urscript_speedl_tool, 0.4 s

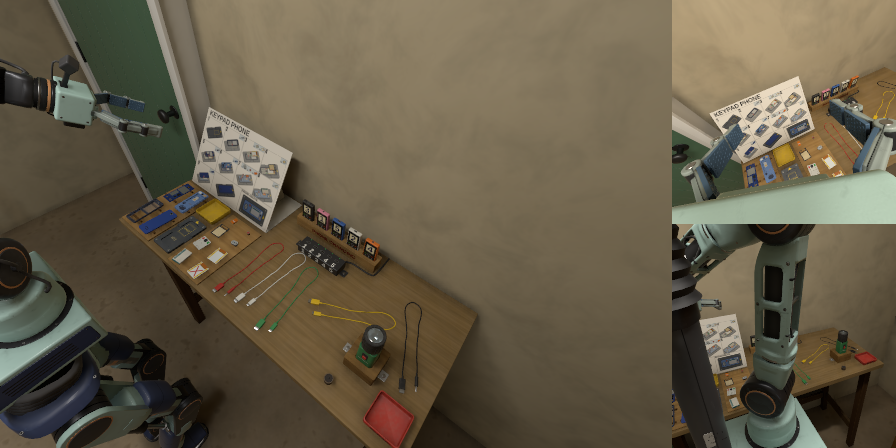R -420 428 715, 71 50 50, 60 -5 -80, 138. Base. Camera 867, 5 73 68, 100 -7 0

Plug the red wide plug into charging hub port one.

speedl(in_tool([0.000, 0.000, 0.000, 0.00, 0.00, 0.00]), a=5)
rq_move(0)
set_base([0.013, -0.165, -0.001])
